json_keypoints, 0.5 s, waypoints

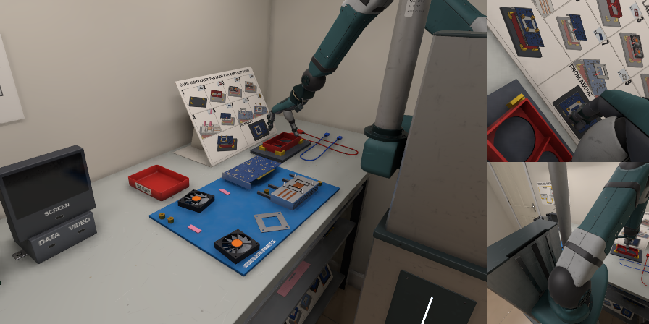R 221 588 79, 23 1 -97, -2 100 1, 95, tips 15 -9 124, 21 100 126, 4 102 126. Base. Camera -760 23 478, 72 55 -43, 61 -79 2
{"arm": {"points": [193.3, 586.6, 196.1, 222.3, 530.6, 78.9, 219.6, 645.8, 79.9], "thumb": [14.8, -9.0, 124.0], "index": [21.0, 100.1, 126.0], "middle": [3.6, 102.5, 125.7]}, "base": [0.0, 0.0, 0.000]}

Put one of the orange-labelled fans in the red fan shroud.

{"arm": {"points": [193.6, 586.9, 211.9, 222.5, 530.3, 94.7, 219.9, 646.3, 95.5], "thumb": [15.0, -9.6, 124.3], "index": [21.4, 103.3, 124.7], "middle": [3.7, 103.3, 125.7]}}
